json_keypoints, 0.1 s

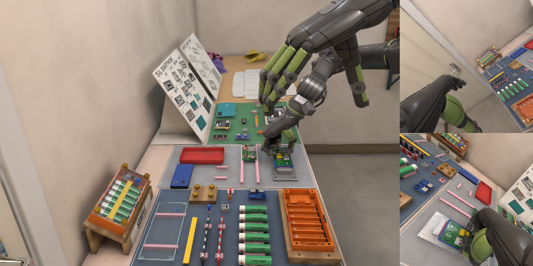R 414 -193 868, -10 6 -99, 99 -5 -10, 2, tips 17 34 106, 18 58 108, 6 44 71, -10 40 63, -21 39 57. L 419 274 1214, 0 0 -100, -100 0 0, 96, tips 15 12 123, 21 -106 124, 4 -106 125, -13 -107 122, -28 -104 102. Base. Camera 507 700 1368, 14 -90 -42, -99 -12 -7
{"right": {"points": [425.8, -200.2, 987.3, 402.6, -192.0, 869.3, 424.9, -193.1, 867.0], "thumb": [17.2, 33.5, 106.2], "index": [18.3, 58.3, 107.7], "middle": [6.4, 43.5, 70.7], "ring": [-9.7, 40.2, 62.9], "little": [-21.3, 39.3, 56.9]}, "left": {"points": [419.4, 274.6, 1334.1, 361.2, 274.4, 1214.2, 477.2, 274.5, 1214.0], "thumb": [15.1, 12.0, 123.1], "index": [21.1, -105.7, 124.2], "middle": [4.0, -106.2, 125.3], "ring": [-12.5, -106.9, 121.5], "little": [-28.1, -104.4, 102.2]}, "base": [0.0, 0.0, 0.000]}

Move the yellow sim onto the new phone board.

{"right": {"points": [428.3, -200.7, 985.7, 404.0, -192.6, 868.0, 424.3, -193.5, 865.5], "thumb": [17.3, 34.7, 105.5], "index": [18.2, 56.7, 106.8], "middle": [6.4, 43.5, 70.6], "ring": [-9.8, 40.3, 62.8], "little": [-21.1, 39.2, 56.8]}, "left": {"points": [419.6, 274.9, 1334.0, 361.3, 274.6, 1214.1, 477.3, 274.7, 1213.9]}}
